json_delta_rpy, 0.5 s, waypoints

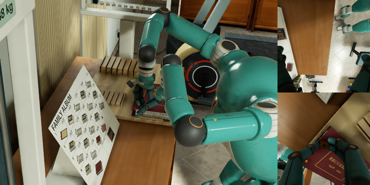R 428 -151 76, 0 0 -100, 46 -89 0, 22, tips 0 -21 146, 12 19 147, -12 19 146. L 381 69 149, 1 -1 -100, -96 29 -1, 126, tips 0 100 127, 12 -101 130, -12 -100 130. Base. Camera 691 1389 1104, -13 -84 -53, -99 12 5

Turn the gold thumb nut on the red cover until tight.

{"right": {"position": {"x": -1.1, "y": -0.6, "z": 0.2}, "rotation": {"roll": 0.0, "pitch": 0.0, "yaw": 63.6}, "grip": 0.22, "thumb": {"thumb_x": 0.0, "thumb_y": -2.3, "thumb_z": 0.1}, "index": {"index_x": 0.0, "index_y": 3.0, "index_z": 0.0}, "middle": {"middle_x": 0.0, "middle_y": 3.0, "middle_z": 0.0}}, "left": {"position": {"x": 0.0, "y": 0.0, "z": 0.2}, "index": {"index_x": 0.0, "index_y": -0.4, "index_z": -0.4}, "middle": {"middle_x": 0.0, "middle_y": -0.2, "middle_z": -0.2}}}
